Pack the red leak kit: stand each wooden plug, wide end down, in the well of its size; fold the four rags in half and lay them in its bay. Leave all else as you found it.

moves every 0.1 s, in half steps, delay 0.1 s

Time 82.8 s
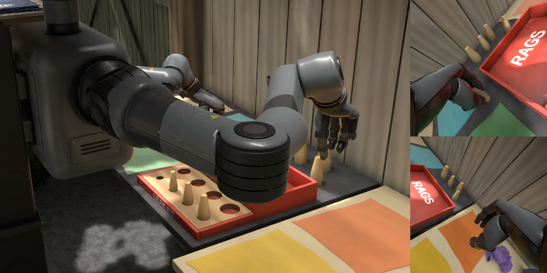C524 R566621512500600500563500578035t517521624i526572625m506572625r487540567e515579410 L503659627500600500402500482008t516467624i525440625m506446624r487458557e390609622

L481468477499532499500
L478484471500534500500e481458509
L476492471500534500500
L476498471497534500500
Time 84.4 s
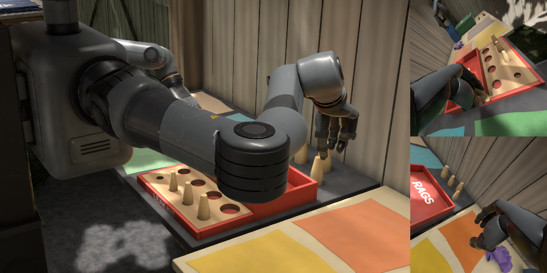C524 R566621512500600500563500578035t517521624i526572625m506572625r487540567e515579410 L483653602502600498433503574007t516467624i525441625m506446624r486457556e381590625

L473506459497534500500
L468508454496534498500
L464512446496534498500
L462516442497530500500
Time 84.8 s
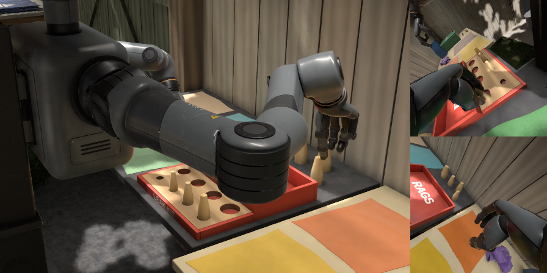C524 R566621512500600500563500578035t517521624i526572625m506572625r487540567e515579410 L477654592503600496455505589007t516467624i525441625m506446624r486457556e381591625

L462520442496526501500
L470524454494520500500e500508497
L480526467497514500500
L489522483m500501500
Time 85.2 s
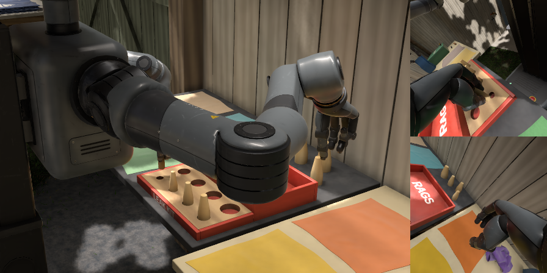C524 R566621512500600500563500578035t517521624i526572625m506572625r487540567e515579410 L469659581502600493471507595007t516467624i525441625m506446624r486457556e380593624

L497516494500502500500
L500510500
hold
hold
